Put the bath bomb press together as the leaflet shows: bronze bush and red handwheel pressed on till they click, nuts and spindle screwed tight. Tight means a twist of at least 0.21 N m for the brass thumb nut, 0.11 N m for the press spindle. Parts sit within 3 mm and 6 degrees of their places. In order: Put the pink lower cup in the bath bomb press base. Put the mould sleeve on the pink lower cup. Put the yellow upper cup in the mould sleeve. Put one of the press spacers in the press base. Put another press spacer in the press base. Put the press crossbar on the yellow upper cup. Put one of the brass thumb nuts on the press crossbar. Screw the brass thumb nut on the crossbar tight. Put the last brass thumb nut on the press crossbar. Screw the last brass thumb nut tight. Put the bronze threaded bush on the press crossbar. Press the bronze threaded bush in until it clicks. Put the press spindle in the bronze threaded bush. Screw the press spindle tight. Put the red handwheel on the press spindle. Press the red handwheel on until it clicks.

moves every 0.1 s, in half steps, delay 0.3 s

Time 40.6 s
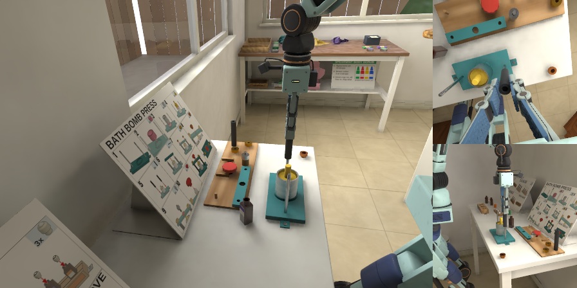C530 R544590412500600501523499597019e590470356

R500548500
R500538500
R498524500
R499510502
R500504502
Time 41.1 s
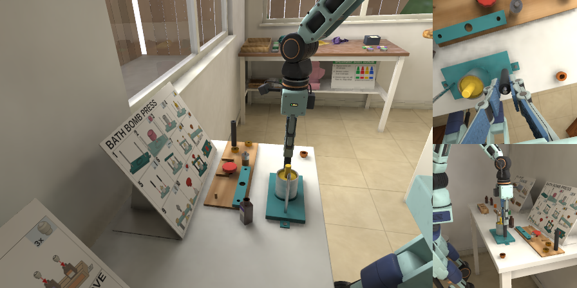C530 R544605412499600501523499597019e586474364

hold
hold
R498504500500500498515
hold
hold
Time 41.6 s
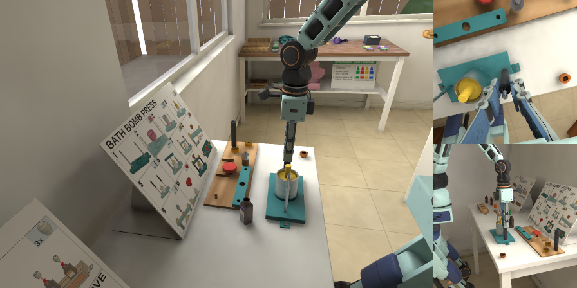C530 R544607412499600501523499597019e585475365

R502500500
hold
hold
hold
R500466500
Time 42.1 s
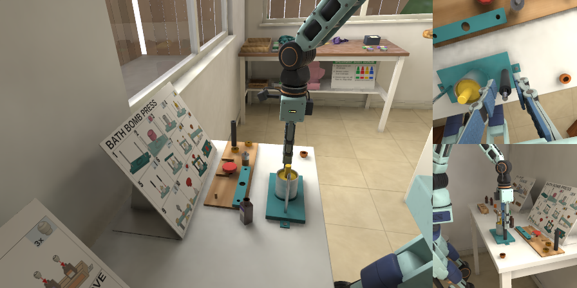C530 R544608412500600501523499597034e585475366

R499432502
R492410510
R481410525500504500504
R461442553500510500500
R444476575498514500505
R437498587498516499500
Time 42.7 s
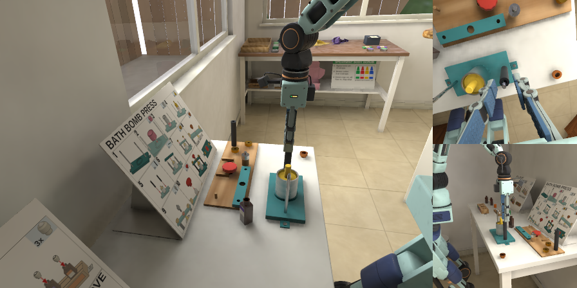C530 R543596413500600501523499597034e589472360

R436504592500518500500
R435504590502518501500
R435504590502518501504
R435504590500516500500
R433504590500516500500
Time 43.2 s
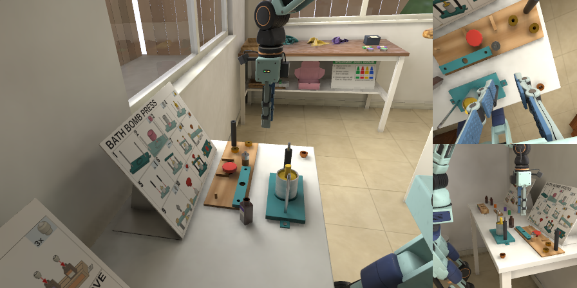C530 R530588433501600500535499594040e580480372

R438506585502516501500
R444506575502516501500
R454514563502512501500
R468528545502508501503
R481524525
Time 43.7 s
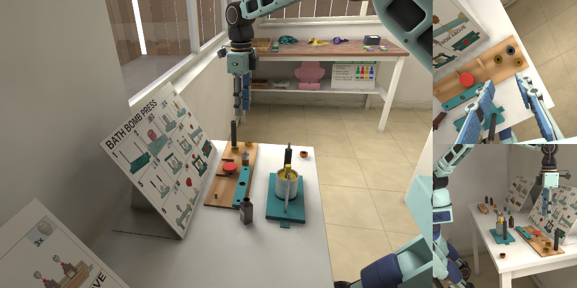C530 R513588457501600500549499587044e565501389

R492510510
hold
hold
hold
hold
